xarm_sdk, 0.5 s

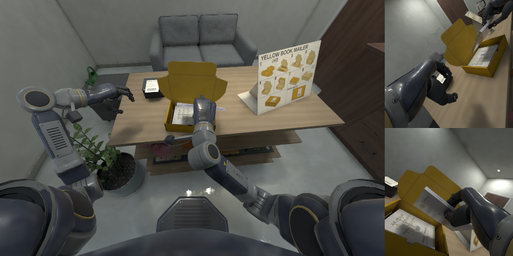R 477 -27 174, 75 -4 -65, 65 -3 76, 4, tips 16 41 122, 23 60 125, 6 59 124, -10 43 56, -22 42 51. L 495 280 171, 31 -28 -91, -67 61 -42, 52, tips 15 -13 124, 23 -80 125, 6 -80 125, -10 -40 66, -22 -39 60. Base. Head 0 54. Camera 106 1 552, 58 0 -82, 0 -100 0
right.set_servo_cartesian([476.8, -27.0, 174.5, 130.9, 0.2, 87.3])
right.set_gripper_position(33)
right.move_thumb(16.1, 40.9, 121.5)
right.move_index(23.0, 60.1, 124.9)
right.move_middle(6.0, 59.0, 124.0)
right.move_ring(-10.2, 42.9, 56.0)
right.move_little(-21.8, 41.8, 51.1)
left.set_servo_cartesian([495.3, 279.6, 171.2, -155.3, -0.1, -132.2])
left.set_gripper_position(461)
left.move_thumb(14.7, -13.0, 123.9)
left.move_index(23.4, -79.7, 125.4)
left.move_middle(5.9, -80.4, 125.2)
left.move_ring(-9.9, -40.4, 65.8)
left.move_little(-21.6, -39.3, 59.5)
base.move(0.0, 0.0, 0.0)
head.move(0.0, 54.5)

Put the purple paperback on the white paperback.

right.set_servo_cartesian([486.5, 14.7, 174.5, 131.5, 0.2, 87.5])
right.set_gripper_position(0)
right.move_thumb(17.3, 65.0, 109.5)
right.move_index(20.1, 41.6, 116.9)
right.move_middle(5.3, 43.8, 115.2)
right.move_ring(-10.3, 43.1, 55.6)
right.move_little(-21.1, 40.9, 51.8)
left.set_servo_cartesian([494.5, 280.1, 171.5, -155.3, -0.1, -132.2])
left.move_thumb(14.7, -13.1, 123.9)
left.move_index(23.4, -79.9, 125.4)
left.move_middle(6.0, -80.6, 125.3)
left.move_ring(-10.0, -40.5, 65.5)
left.move_little(-21.3, -39.4, 59.1)
base.move(-0.1, 0.0, 0.0)
